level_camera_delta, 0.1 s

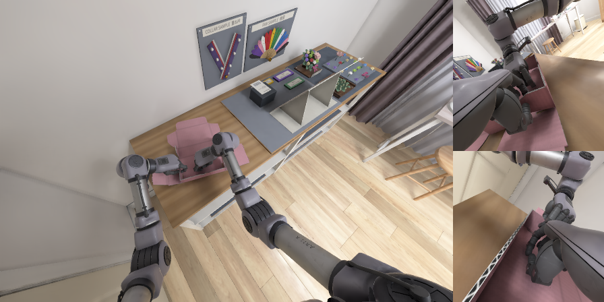R -126 711 297, -25 97 -7, -91 -26 -33, 0, tips 12 43 104, 21 51 108, 5 44 63, -12 43 56, -28 40 51. L -218 679 268, 23 97 7, -87 24 -43, 0, tips 14 -41 104, 22 -54 109, 5 -45 62, -12 -43 56, -28 -40 51. Base. Camera 1491, 0 87 49, 100 0 0

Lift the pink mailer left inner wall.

R501514493497499501500t501494503i501502501m500500503r500499503l500499502 L501507495500500500500t501501500i500499500m500500501r500501501l500500500 B500500500
